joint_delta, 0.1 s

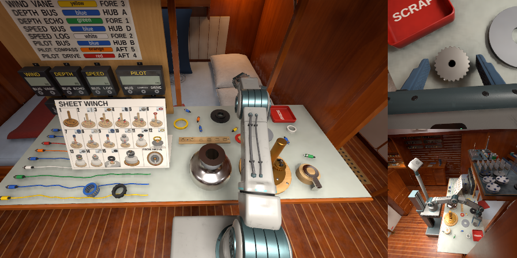R joints 6 65 -5 50 -32 78 -63, 691 -225 23, -25 -56 -79, -91 42 -1, 75. Torso joints 556. Base. Head -1 47. Camera 3 149 647, 68 -1 -73, -1 -100 0

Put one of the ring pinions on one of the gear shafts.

R500500500501500499501500 B500500500
